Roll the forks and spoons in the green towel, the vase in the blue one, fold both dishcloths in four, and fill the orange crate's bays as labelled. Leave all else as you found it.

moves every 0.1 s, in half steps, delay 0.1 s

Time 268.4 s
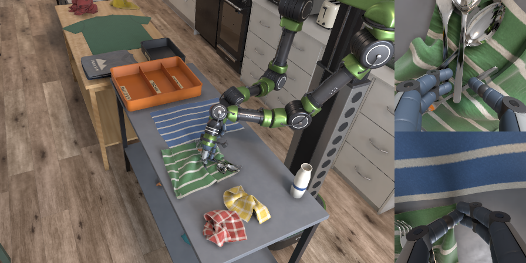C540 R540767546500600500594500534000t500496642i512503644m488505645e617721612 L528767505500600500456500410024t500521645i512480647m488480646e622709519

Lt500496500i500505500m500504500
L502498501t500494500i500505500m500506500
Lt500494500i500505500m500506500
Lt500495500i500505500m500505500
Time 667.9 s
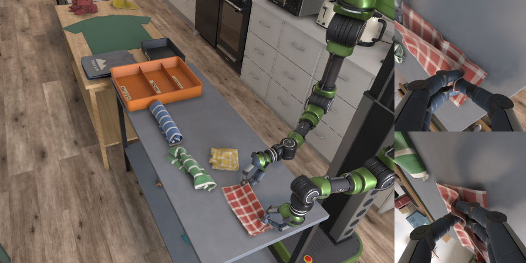C540 R567764468442569457574567509000t500497644i512502646m488505647e664719561 L584765422448580530555558439000t500501640i512493645m488496644e684717445

R502500501
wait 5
L499498502
hold
hold
L502498501
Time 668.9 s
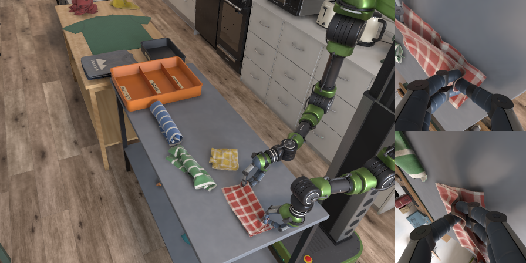C540 R567764468442569457574567509000t500497644i512502646m488505647e664719561 L584765423448580530555558440000t500501640i512493645m488496644e684717445

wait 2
R499496502t500525483i500479488m500477487 L503500499t500484491i500518491m500514493
R497494501t500514492i500489494m500486493 Lt500495498i500509496m500506497
R496494500t500494499i500507499m500504498 L505500498t500508504i500498500m500495501
R496494500t500494501i500505500m500503499 L505500498t500514505i500493501m500490502
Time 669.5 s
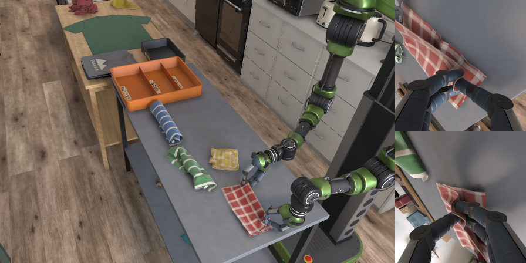C540 R567764468442569457574567509000t500497644i512502646m488505647e664719561 L584765423448580530555558440000t500501640i512493645m488495644e684717445

R496494500t500484501i500514500m500512499 L505500498t500517505i500492501m500489502
R496494500t500489502i500509500m500507500 L503500497t500512503i500493501
R496494500t500487500i500513500m500512500 L505500498i500495501
R497494501t500492500 L505502498t500502500
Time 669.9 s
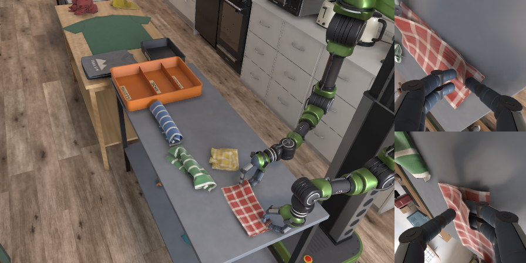C540 R566763468442569457574567509013t500484645i512514646m488514646e663719560 L584766422448580530555558440015t500517646i512485646m488485647e685717445

Rt500495500 Li500499500
R500496500 L503500499
hold
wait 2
R507500510t500496500i500504500m500504500 L505492498t500503500i500496500m500496500
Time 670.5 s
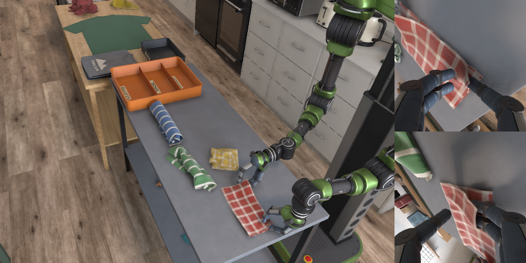C540 R565762468442569457574567509027t500478645i512521646m488521646e663719560 L585766422448580530555558440017t500518645i512484647m488484647e685717445

R514500517 L509488495
R519498522 L512484492i500497500m500497500
R519498522 L512484492
R518498524 L512482492
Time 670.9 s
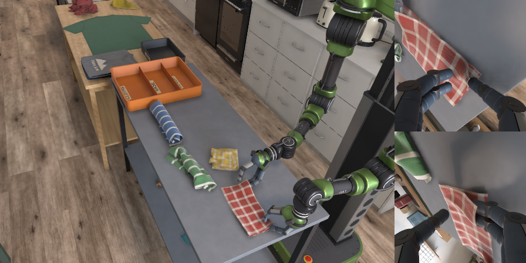C540 R567762470442569457574567509034t500474645i512525646m488524646e665719562 L586764421448580530555558440023t500521645i512480647m488480647e686717445

R518500524 L512484492
R517498521 L510484493498502499500
R511494518502500496500 L508484493496508500500t500501500i500499500m500499500
R505490513503500493500t500504499i500497500m500498500 L503482495492516498500
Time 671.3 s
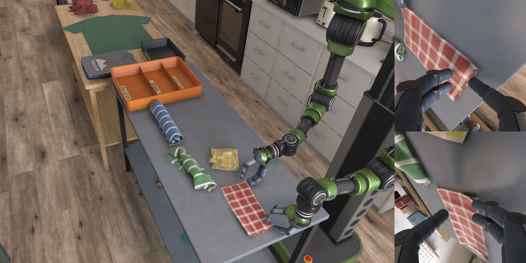C540 R570762474442569457574567509035t500474645i512525646m488525646e668718566 L588762419448580530555558440024t500521645i512480647m488480647e686718445

R499486511505498489500t500501500i500501500m500501500 L498482495487524499500t500501500i500499500
R495484506508498486500t500505499i500497499m500497499 L495482497483530499500
R489480504509496484500t500499500i500501500m500500501 L492484498478534499500
R488478501509496484500t500498501 L490484498477538498500
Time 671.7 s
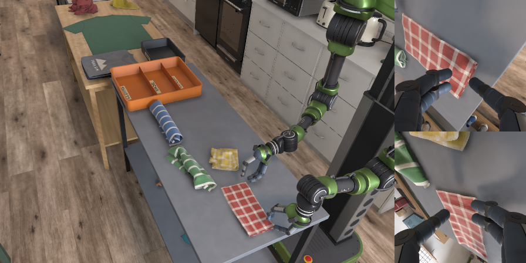C540 R570760476447574458577562511032t500476645i512524646m488524646e669718566 L588759418453582531547553429026t500522646i512479647m488479647e685717445

R488476501508496484500i500501501m500501501 L490482498477538498500
R488476501508496484500 L492482498477538498500
R488476501510496483500 L491482500477538498500
R489478499510496483500 L491484500477538498500
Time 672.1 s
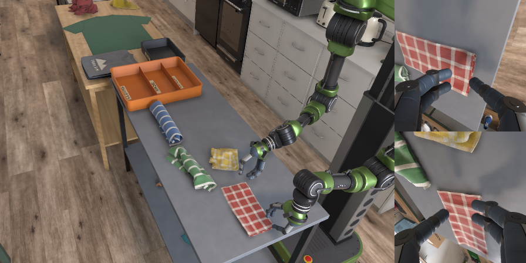C540 R567757476455581461583553516034t500474646i512525647m488524647e667718563 L586756418461587529529542414026t500522646i512479647m488479647e683717445

R489478499510496483500 L491484500478538499500
R488478501509496484500 L492484498478538499500
R488478501509496484500 L492482498477538498500
R490478502510496483500 L491482500477538498500
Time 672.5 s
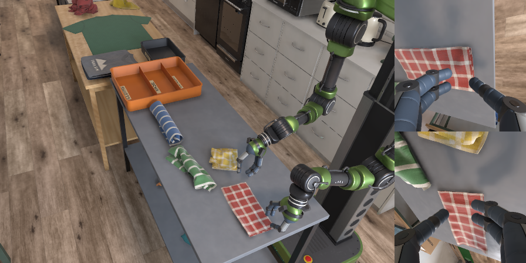C540 R565753476465587465588543521034t500474646i512525647m488524647e663719558 L584754417468591525507529405026t500522646i512479647m488479647e681716445

R488478501508496482500 L491484500477538498500
R489478499508496482500 L491484500478540499500
R488478501509496484500 L491484500477540498500
R489478499509496484500 L492484498477538498500
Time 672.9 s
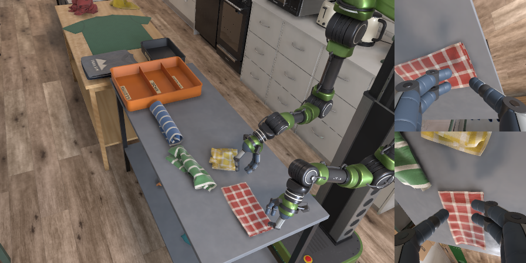C540 R563750476476592470591532525034t500474646i512525647m488524647e658719553 L582751417475595519484515402026t500522646i512479647m488479647e680716446

R488478501510496483500 L492484498477538498500
R488478501508496482500 L492484498479538497500
R488478501508496484500 L493484501479536497500
R493484501505496489500 L496488500485524500500
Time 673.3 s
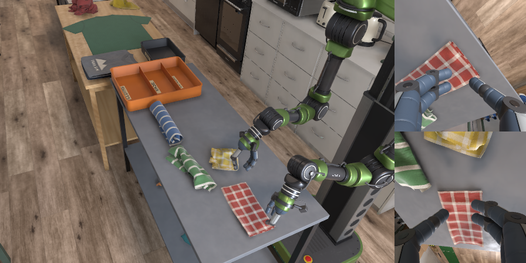C540 R561746477486596475593521529034t500474646i512525647m488524647e651719548 L581748416480597511461502408026t500522646i512479647m488479647e680716446

hold
R502496501501500498500
hold
hold
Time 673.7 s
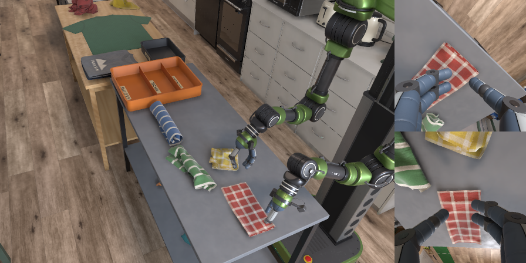C540 R560744477491597476594516531034t500474646i512525647m488524647e648718545 L580747416482598506452496413026t500522646i512479647m488479647e680716447

R494514489501500498500t500505500i500495500m500495500 L488512508500506496500t500496500i500504500m500504500
R488528474503500495500t500506500m500494500 L474524514499512493500t500493497i500506498m500506498
R481538465503498493500t500506500i500494500m500494500 L464532521498518490500t500497500i500503500m500503500
R480540462503498493500t500506500i500494500m500494500 L462534520495518491500t500491497i500507498m500507498
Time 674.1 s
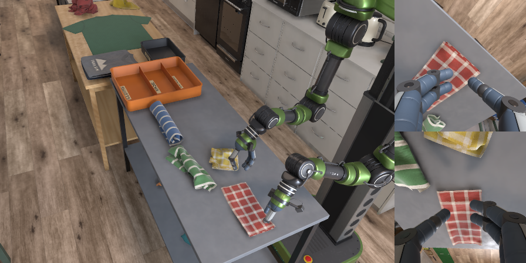C540 R560747475493597477594514531027t500477646i512522647m488521647e646718544 L578749417484598506449497414020t500519645i512482646m488482647e678716447

R482540463503498495500t500505500i500494500 L464534521495518491500t500501502i500499501m500499501
R484540464503498495500t500508497i500494498m500493498 L464534521495518491500t500502501
R484538464503498495500t500502500i500498500m500498500 L466534522496518489500i500497501
R483540466503500493500 L464534521495518491500
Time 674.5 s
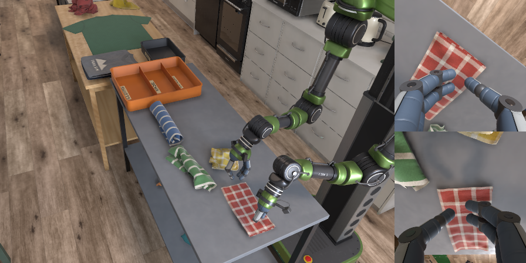C540 R556754468497598479594510533014t500484645i512515647m488515647e640717539 L571755421491599505439499420015t500516645i512484646m488484646e672714447

R482538467503500495500t500498501 L467534518497516492500
R483534470503500495500 L470530517497514492500
R490528478 L479526512498510495500
R495524487 L487522509499506497500
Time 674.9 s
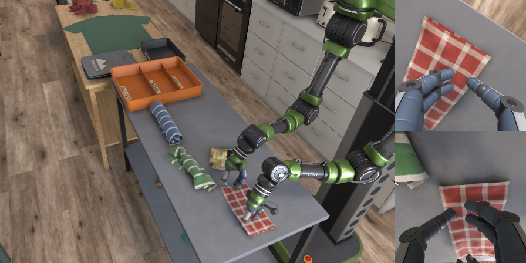C540 R552761462501598481594505533013t500484646i512515647m488514647e635714534 L565762424497600504432501427018t500518645i512483647m488483647e665711447

R499520493 L496518505
R501516498500500500500 L501516503500502500500
R503512499 L502514501
R502512501 L502512501
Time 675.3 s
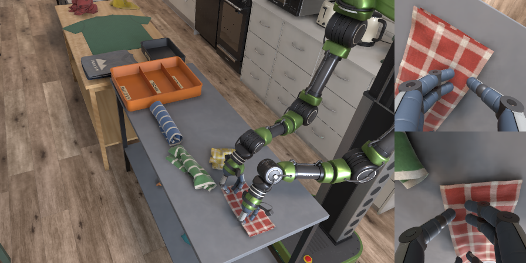C540 R551765460502598481594504533014t500484645i512515647m488514647e633714532 L563766425499600503430501429018t500518645i512483647m488483647e663710447

R503508499 L503508499
R506504496 L506504496
R513500491 L515502491
R517500486 L520500485
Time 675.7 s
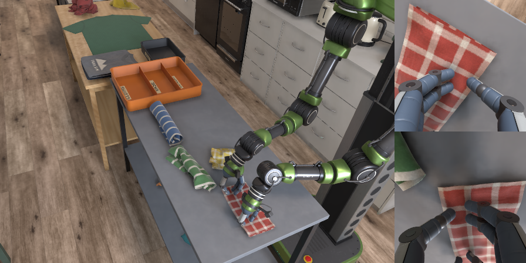C540 R552767460502598482594504533014t500484645i512515647m488514647e633714532 L564768425499600503429502429018t500518645i512483647m488483647e663710447

R522500481 L526500481
R525500479 L527498479
R526500477 L530498478
R527498475 L530498478
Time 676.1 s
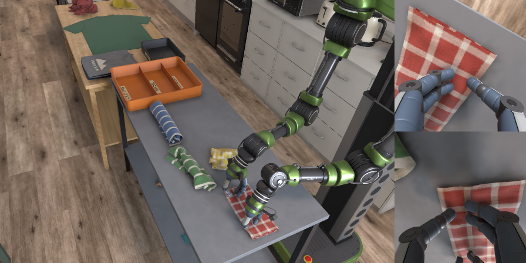C540 R555767457502598482594504533013t500484645i512514647m488514647e634714531 L567768422499600503429501429018t500518645i512483647m488483647e666712446

R527498475 L531498477
R527498475 L531500477
R526498477 L530498478
R528498478 L530498478
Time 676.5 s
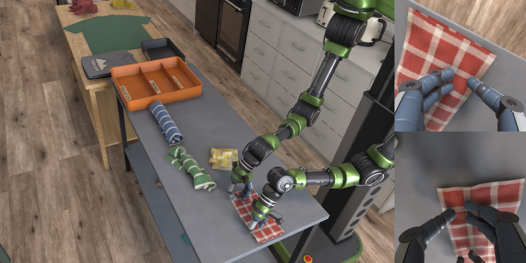C540 R559767452502598482594504533013t500484645i512514647m488514647e635714530 L572768418499600503429501429018t500518645i512483647m488483647e671713446

R528498478 L530498478
R526500477 L531500477
R527500475 L531500477
R525498479 L529500480
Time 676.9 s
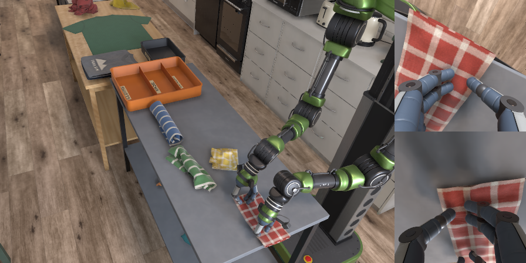C540 R564767448502598482594504533013t500484645i512514647m488514647e637714529 L577768413499600503429501429018t500518645i512483647m488483647e675715445

R518498484 L519498487
L511498494
hold
hold
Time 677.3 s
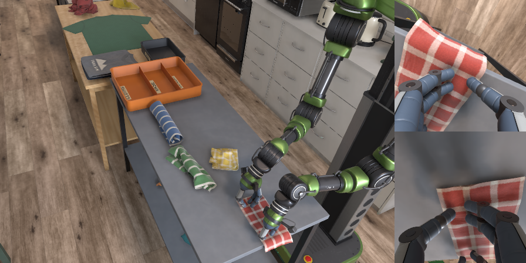C540 R567767444502598482594504533013t500484645i512514647m488514647e637714528 L581768411499600504429502429018t500518645i512483647m488483647e678715445

hold
hold
hold
hold
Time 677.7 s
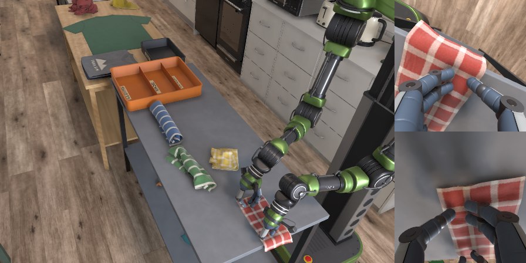C540 R567767444502598482594504533013t500484645i512514647m488514647e637714528 L581768411499600503429502429018t500518645i512483647m488483647e678715445

hold
L505484498503494503500t500507500i500493500m500493500
L509470495506490507500
L514460493509484509500t500506500
L515462491514482508500i500497500m500497500
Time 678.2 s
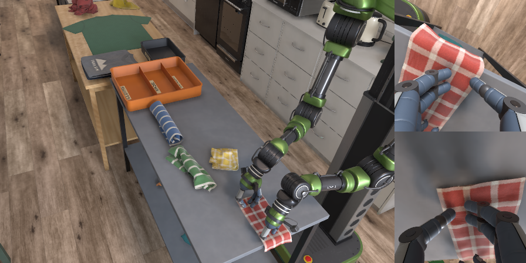C540 R567767444502598482594504533013t500484645i512514647m488514647e637714528 L582765410496600505432501427029t500524645i512477647m488477647e679716445

L519470487518478508500t500510500i500490500m500490500
L522480481523476506500
L525488479528472506500
L526492477532470506500
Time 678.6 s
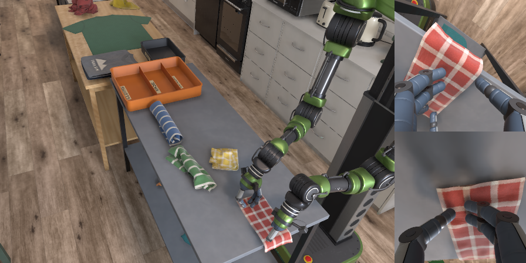C540 R567767444502598482594504533013t500484645i512514647m488514647e637714528 L585760408490598516443508419047t500533646i512469647m488469647e681716444

L527494475532468506500
L527494475532468506500
L527494475532468506500
L527494475534468507500
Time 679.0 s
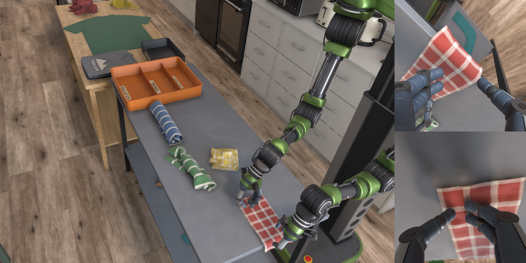C540 R567767444502598482594504533013t500484645i512514647m488514647e637714528 L589759403481593533459523412050t500534645i512467647m488467647e682716441

L529496476534468507500
L529496476534468507500
L529496476532468506500
L527494475532468506500
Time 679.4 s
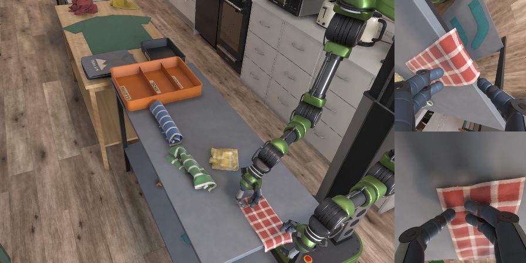C540 R567767444502598482594504533013t500484645i512514647m488514647e637714528 L594758399469583547475541412050t500534645i512467647m488467647e684716439

L526498477533468504500
L524500480535470505500
L520506485538474504500
L517512488539478502500
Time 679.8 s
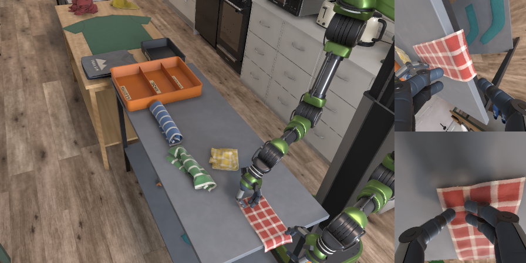C540 R567767444502598482594504533013t500484645i512514647m488514647e637714528 L598758395457571556490558419050t500534645i512467647m488467647e686717437

L513516491541482501500
L511520494542484499500
L511522496542484499500
L511522496542484499500
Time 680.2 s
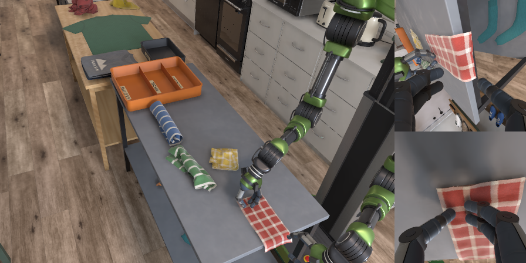C540 R567767444502598482594504533013t500484645i512514647m488514647e637714528 L600761393449554567498577436050t500534645i512467647m488467647e686716433

L511522496542484499500
L511522496544486500500
L510522498544484500500
L508522497541484501500
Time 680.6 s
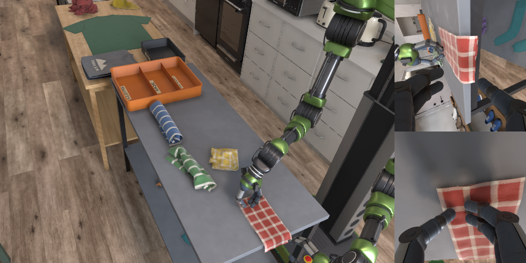C540 R567767444502598482594504533013t500484645i512514647m488514647e637714528 L601765393443535574503591459050t500534645i512467647m488467647e684714427

L510522498541484501500
L510520498539486500500
L507514499529490500500
hold
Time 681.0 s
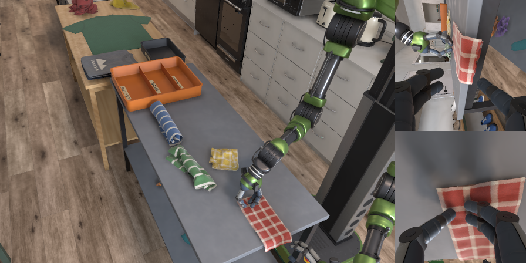C540 R567767444502598482594504533013t500484645i512514647m488514647e637714528 L603768392436516575506599484050t500534645i512467647m488467647e683712421

hold
hold
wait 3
L500498504
hold
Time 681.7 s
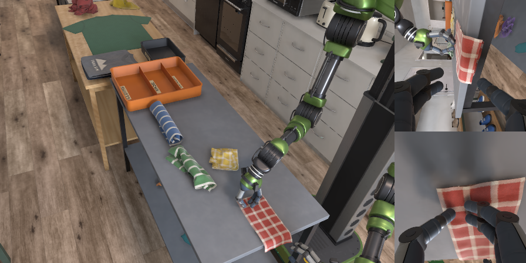C540 R567767444502598482594504533013t500484645i512514647m488514647e637714528 L603769392435513574506599488050t500534645i512467647m488467647e682711419

hold
hold
R502500501 L497502507t500504500i500496500m500496500
R503500499 L492508512t500512500i500487500m500487500
R503498497 L489510515t500518500i500482500m500482500
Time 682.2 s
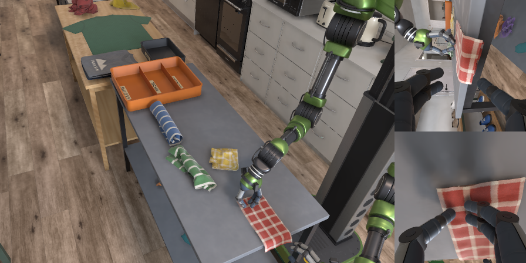C540 R567767444502598482594504533013t500484645i512514647m488514647e637714528 L602769392435513575506599488052t500535645i512466647m488466647e682711420

R503498497 L487510514i500485500
R503498497 L487508514
R503500497 L489510515
R503500497 L489510515
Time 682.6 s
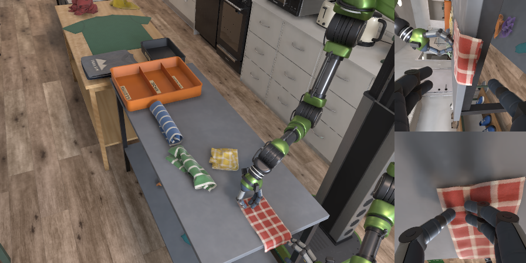C540 R568767443502598482594504533013t500484645i512514647m488514647e637713527 L600771394435513575506599488085t500552646i512449647m488450647e681711420

R503498497 L489510515
R503498497 L487510514
R503498497 L486510516
R503498497 L488510517
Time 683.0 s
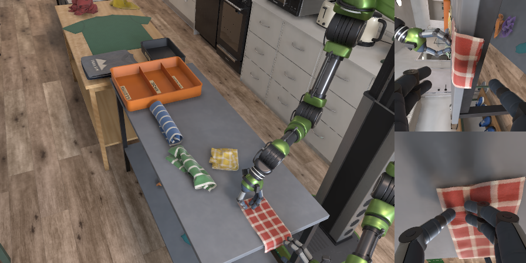C540 R568767442502598482594504533013t500484645i512514647m488514647e637713527 L598773396435513575506599488087t500553645i512448647m488449647e679710420

R503498497 L491510516
L493506510
hold
hold
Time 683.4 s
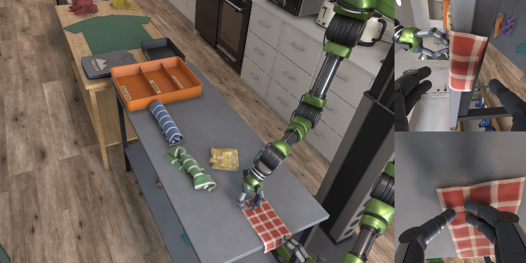C540 R568767442502598482594504533013t500484645i512514647m488514647e637713526 L596775399435513575506599488087t500553645i512448647m488449647e678710420

hold
hold
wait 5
L495500515
L490502526
